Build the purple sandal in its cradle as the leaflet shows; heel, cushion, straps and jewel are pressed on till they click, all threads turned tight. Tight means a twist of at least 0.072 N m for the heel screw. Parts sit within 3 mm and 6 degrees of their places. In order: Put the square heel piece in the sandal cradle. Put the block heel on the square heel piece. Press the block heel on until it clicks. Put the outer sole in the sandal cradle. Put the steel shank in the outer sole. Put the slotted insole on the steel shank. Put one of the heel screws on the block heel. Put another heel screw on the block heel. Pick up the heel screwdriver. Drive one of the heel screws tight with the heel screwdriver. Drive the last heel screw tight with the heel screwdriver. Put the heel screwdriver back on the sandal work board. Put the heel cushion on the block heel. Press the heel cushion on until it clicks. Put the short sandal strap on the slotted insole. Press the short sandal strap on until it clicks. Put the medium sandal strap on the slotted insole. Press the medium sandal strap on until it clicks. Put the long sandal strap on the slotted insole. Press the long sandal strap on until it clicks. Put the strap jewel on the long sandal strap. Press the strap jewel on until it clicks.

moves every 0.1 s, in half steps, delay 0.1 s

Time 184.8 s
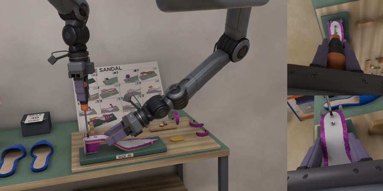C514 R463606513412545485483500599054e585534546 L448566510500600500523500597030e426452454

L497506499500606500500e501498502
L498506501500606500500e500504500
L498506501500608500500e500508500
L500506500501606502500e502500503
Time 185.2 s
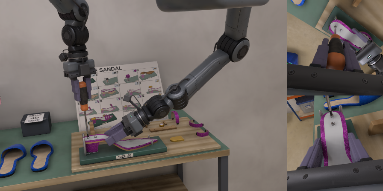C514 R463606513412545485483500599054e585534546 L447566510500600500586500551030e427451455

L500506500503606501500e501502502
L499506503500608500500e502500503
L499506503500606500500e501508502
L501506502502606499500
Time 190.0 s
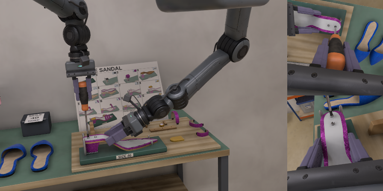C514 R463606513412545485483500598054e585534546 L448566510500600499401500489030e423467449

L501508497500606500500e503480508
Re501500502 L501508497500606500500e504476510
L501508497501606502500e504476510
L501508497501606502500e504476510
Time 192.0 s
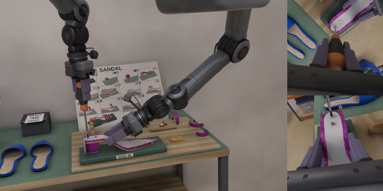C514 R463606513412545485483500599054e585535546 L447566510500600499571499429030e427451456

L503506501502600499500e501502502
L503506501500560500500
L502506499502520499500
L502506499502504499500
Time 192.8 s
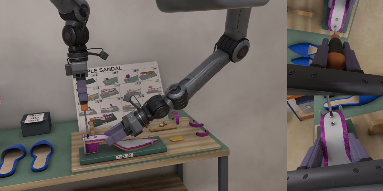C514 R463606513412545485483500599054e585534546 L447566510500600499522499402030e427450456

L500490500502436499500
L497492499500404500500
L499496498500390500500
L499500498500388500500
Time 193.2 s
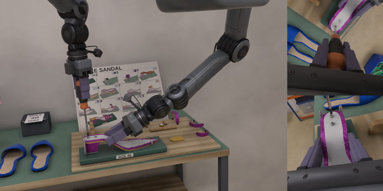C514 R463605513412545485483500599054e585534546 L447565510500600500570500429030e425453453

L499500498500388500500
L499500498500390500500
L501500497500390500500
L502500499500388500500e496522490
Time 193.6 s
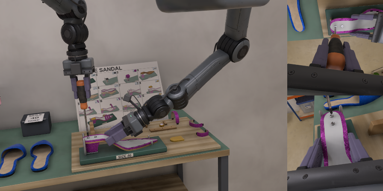C514 R463605513412545485483500599054e585534546 L447565510500600501600500507030e423460449

L502500499500388500500
L500500500500388500500
L502500499500388500500
L502500499500388500500e500514496
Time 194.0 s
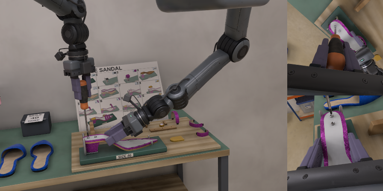C514 R463606513412545485483500599054e585534546 L447565510500600501560499580030e422466447

L502500499500388500500e501500502
L501500502500388500500e501504502
L501500502500388500500e502494506
L503500501500388500500
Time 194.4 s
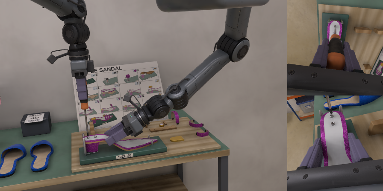C514 R463606513412545485483500599054e584534546 L448565510500600500477499597030e422468447

L501498502500388500500e503494508
L500502500500388500500
L499500503500388500500e501498502
L501500502500388500500e501498502
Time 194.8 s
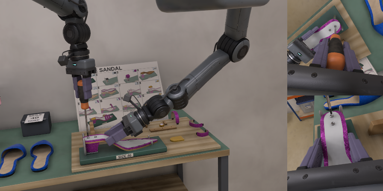C514 R463606513412545485483500599054e585534546 L448565510499600500411499546030e423468448

L499498503500388500500e500496500
L500500500500396500500e500498500
L500498500500436500500
L501500502500478500500
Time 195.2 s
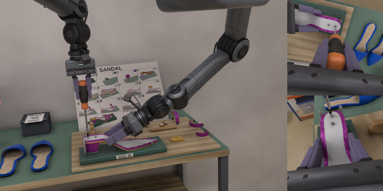C514 R463606513412545485483500599054e585534546 L448565510499600499405499470030e423467448

L500500500500496500500
hold
L500500500
L498504501
L500508500
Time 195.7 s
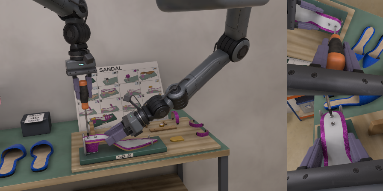C514 R463606513412545485483500599054e584534546 L448565510500600499406499466030e423468448

L500510500
L500510500500508500500
L502508499500544500500e502490506
L501508497500584500500e500478504
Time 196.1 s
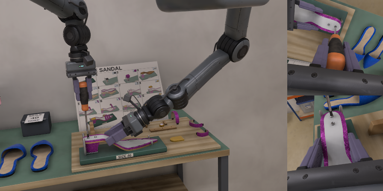C514 R463606513412545485483500598054e584534546 L448566510499600499405499468030e423469449

L501508497500602500500e502474506
L501508497500606500500
L501508497500608500500
L501508497500606500500
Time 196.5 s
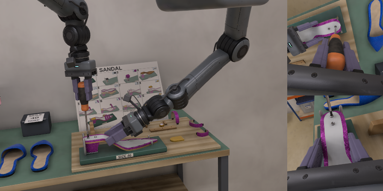C514 R463606513412545485483500599054e584533545 L448566510500600499407500538030e424463450

L501506497501606502500e504474510
L501506497501608502500
L499506498500608500500e509474514
L499506498500606500500
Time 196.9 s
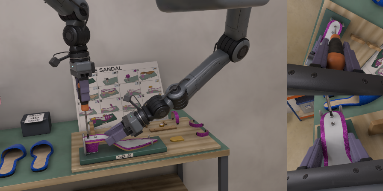C514 R463606513412545485483500599054e585534546 L448566510500600500464500593030e424457452

L499506498501606502500e507472512
L499506498501606502500
L497506499500606500500e503492505
L497506499500606500500
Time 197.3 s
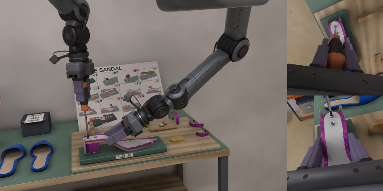C514 R463606513412545485483500599054e584533545 L448567509500600500542500591030e426451455

L498506501501606502500e501502502
L498506501501606502500e500508500
L498506501500606500500e501506502
L498506501502606499500e499506498
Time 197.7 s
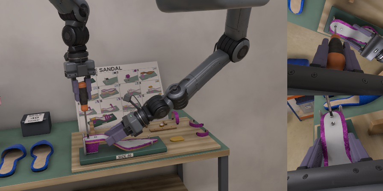C514 R463606513412545485483500599054e585534546 L447567510500600500595500532030e427451455

L501506502503608501500e502500503
L501506502501608502500e498504501
L501506502500606500500e498506501
L501506502502606499500e499506498
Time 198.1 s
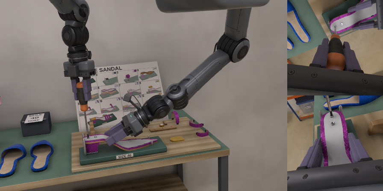C514 R463606513412545485483500599054e584534545 L447567510500600500589500454030e427451456

L503506501502608499500
L503506501502600499500e501502502
L503506501502562499500
L502506499502522499500
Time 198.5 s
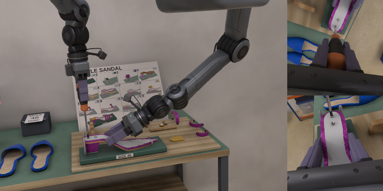C514 R463606513412545485483500599054e585534546 L447567510500600499530499405030e427450456

hold
hold
R500500500500500500513 L502506499500490500500
R503496501 L502504499500480500500
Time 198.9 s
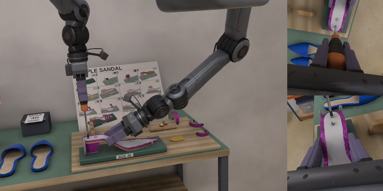C514 R463606513412545485483500599054e585534546 L447567510500600500521499402030e427450456

R518476503 L502496499502486499500
R534452505499500503508 L502488499
R542436511498500508500 L501488502
R535422511496498519500 L504494502500492500500
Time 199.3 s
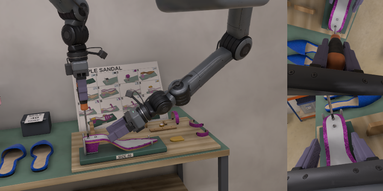C514 R467600513412545485483500599067e589532549 L447565510501600500530500405030e427450455

R527416509494496528500 L522494505500450500500
R524416508493496530500 L546492509500408500500
R524416508493496530500 L557492511500392500500
R524418508493496530500 L558492513500388500500
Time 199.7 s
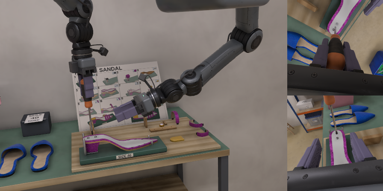C514 R474582515406528481481500598062e600526554 L453564511501600500563500422030e426453455

R519432507496496527500 L555492512500386500500
R513452506497498521500 L551492510500394500500
R507474503 L532496506500434500500
L511500502500478500500
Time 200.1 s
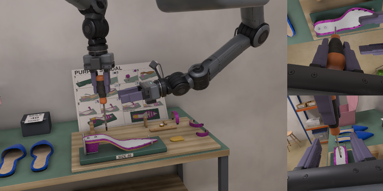C514 R478567517403509478478500598062e607522556 L465562514500600501600500495030e428460459

hold
R498500501498498501500
hold
hold
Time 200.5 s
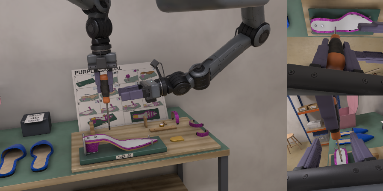C514 R478566517403507478478501597062e607522556 L466562514500600501600500505030e429461459

R481504496
R461504491
R449502487
R451504486
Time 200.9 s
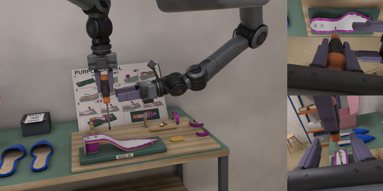C514 R474566516403507478478501597062e604524555 L466562514500600501600500505030e429461459

R458504489
R465502494
R481502496
hold
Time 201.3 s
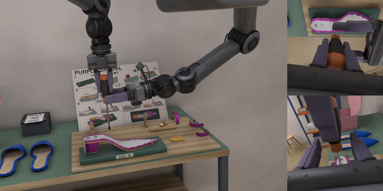C514 R464567514403507478478501597062e596528553 L466562514500600501600500505030e429461459

hold
R501500502500500500460
R500500500500500500460
R500500500500500500460
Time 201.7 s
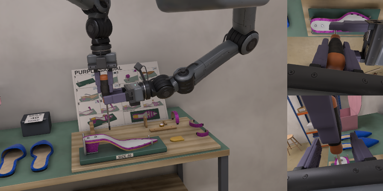C514 R464567513403507478478501597062e595528553 L466562514500600501600500505030e429461459

R500498500500500500460
R500498500500500500460
R500500500500500500468
hold
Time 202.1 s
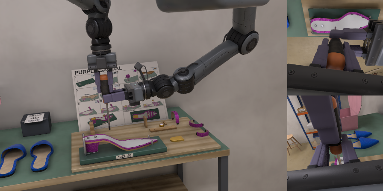C514 R464567513403507478478501597028e595528553 L466562514500600501600500505030e429461459

hold
hold
hold
L500498500500500500526
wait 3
